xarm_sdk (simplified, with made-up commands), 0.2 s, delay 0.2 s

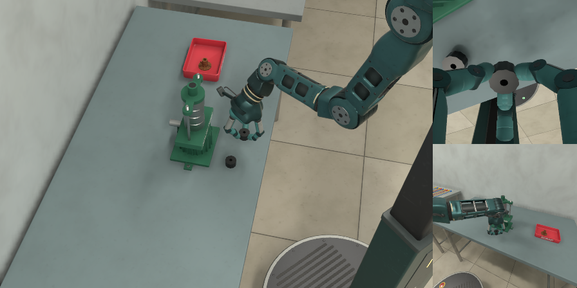R 430 111 69, 1 0 -100, -23 -97 0, 24, tips 0 -21 150, 17 10 150, -17 10 150. Base. Camera -369 773 1363, 50 -35 -79, -57 -82 0
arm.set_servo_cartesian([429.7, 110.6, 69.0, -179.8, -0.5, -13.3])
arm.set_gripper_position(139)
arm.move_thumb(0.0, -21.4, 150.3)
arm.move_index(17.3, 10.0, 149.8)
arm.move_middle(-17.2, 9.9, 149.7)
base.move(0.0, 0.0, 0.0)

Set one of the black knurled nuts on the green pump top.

arm.set_servo_cartesian([454.6, 124.4, 155.8, -180.1, -0.2, 4.3])
arm.set_gripper_position(53)
arm.move_thumb(0.0, 6.7, 133.7)
arm.move_index(-16.8, -9.2, 123.4)
arm.move_middle(16.1, -9.7, 124.2)
